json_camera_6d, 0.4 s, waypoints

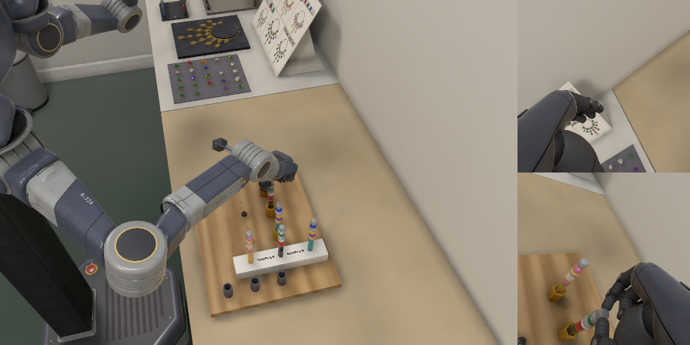R 33 29 1081, 0 64 77, 55 -64 53, 2, tips 17 34 106, 18 58 108, 6 44 64, -10 41 57, -22 41 52. L -148 -479 1183, 1 67 74, -97 18 -15, 96, tips 15 12 123, 21 -106 124, 4 -106 125, -13 -107 122, -28 -104 102. Base. Camera 974, -1 -67 -74
{"right": {"position": [0.033, 0.029, 1.081], "rotation": [-0.835, -0.426, 0.348, 0.550, -0.643, 0.533], "gripper": 0.002, "thumb": [0.017, 0.034, 0.106], "index": [0.018, 0.058, 0.108], "middle": [0.006, 0.044, 0.064], "ring": [-0.010, 0.041, 0.057], "little": [-0.022, 0.041, 0.052]}, "left": {"position": [-0.148, -0.479, 1.183], "rotation": [0.233, 0.721, -0.653, -0.972, 0.181, -0.147], "gripper": 0.096, "thumb": [0.015, 0.012, 0.123], "index": [0.021, -0.106, 0.124], "middle": [0.004, -0.106, 0.125], "ring": [-0.013, -0.107, 0.122], "little": [-0.028, -0.104, 0.102]}, "base": [0.000, 0.000, 0.000]}

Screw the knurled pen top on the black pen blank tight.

{"right": {"position": [0.032, 0.029, 1.082], "rotation": [-0.431, -0.694, 0.577, 0.902, -0.347, 0.257], "gripper": 0.000, "thumb": [0.018, 0.038, 0.103], "index": [0.019, 0.052, 0.105], "middle": [0.006, 0.044, 0.063], "ring": [-0.010, 0.042, 0.056], "little": [-0.022, 0.041, 0.051]}, "left": {"position": [-0.148, -0.479, 1.183], "rotation": [0.233, 0.721, -0.653, -0.972, 0.181, -0.147], "gripper": 0.096, "thumb": [0.015, 0.012, 0.123], "index": [0.021, -0.106, 0.124], "middle": [0.004, -0.106, 0.125], "ring": [-0.013, -0.107, 0.122], "little": [-0.028, -0.104, 0.102]}, "base": [0.000, 0.000, 0.000]}
